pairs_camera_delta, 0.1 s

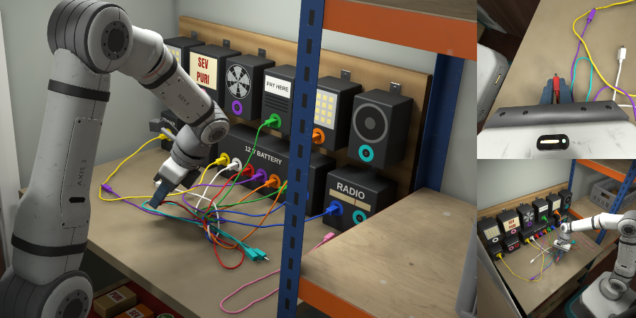R -174 88 1310, -51 72 47, 30 -36 88, 11. Camera 667, 4 -92 -40

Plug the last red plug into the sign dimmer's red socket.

position x=+1 y=-15 z=+0 rotation rx=+0.0 ry=+0.9 rz=+0.4 grip=-11
